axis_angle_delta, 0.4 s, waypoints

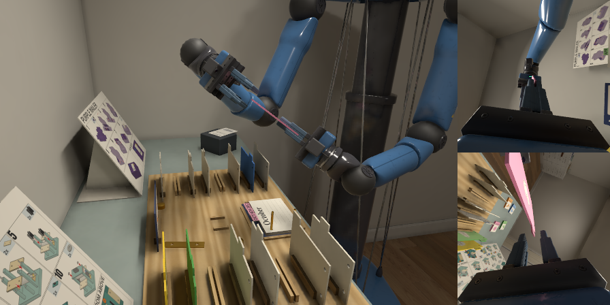R 566 -189 365, 39 86 -33, -39 48 79, 28. L 445 -143 280, 6 -86 51, 38 -45 -81, 2. Base. Camera 1171 103 489, -82 -45 -36, -49 87 1

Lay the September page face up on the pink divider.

right position: -6.2 -4.4 -4.1; rotation: -0.91 -0.40 -0.14 25.3
left position: -3.1 0.1 -7.0; rotation: 0.50 0.81 0.30 17.9; gripper: 0.0
base: 0.0 0.0 0.0
